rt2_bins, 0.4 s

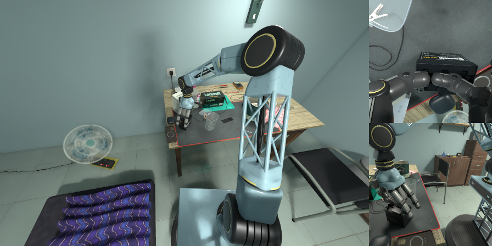R 686 202 837, -4 -5 -100, -91 41 1, 1, tips 0 -13 158, 30 108 170, 0 12 160, -30 108 169. Base. Head 2 48. Camera 19 206 1497, 67 2 -74, 3 -100 0

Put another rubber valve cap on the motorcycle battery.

0 128 128 128 128 128 128 247 128 125 129 128 128 128 128 131 128 128 128 128 128 128 128 128 128
